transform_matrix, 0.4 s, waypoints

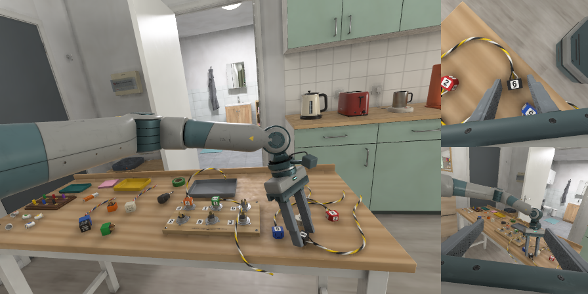R 518 -111 1164, 5 100 -7, 100 -5 0, 128. L 685 222 846, 2 -31 -95, -99 -13 2, 54. Camera 302 -32 1233, 52 81 -28, 82 -56 -12
right matrix: 0.004 0.999 0.046 0.518 0.071 -0.046 0.996 -0.111 0.998 -0.001 -0.071 1.164; gripper: 0.128
left matrix: 0.133 -0.991 0.017 0.685 -0.941 -0.132 -0.312 0.222 0.311 0.025 -0.950 0.846; gripper: 0.054

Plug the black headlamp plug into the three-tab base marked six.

right matrix: 0.003 0.999 0.046 0.518 0.071 -0.046 0.996 -0.112 0.998 0.001 -0.071 1.164
left matrix: 0.158 -0.986 -0.051 0.685 -0.969 -0.165 0.182 0.222 -0.188 0.021 -0.982 0.847
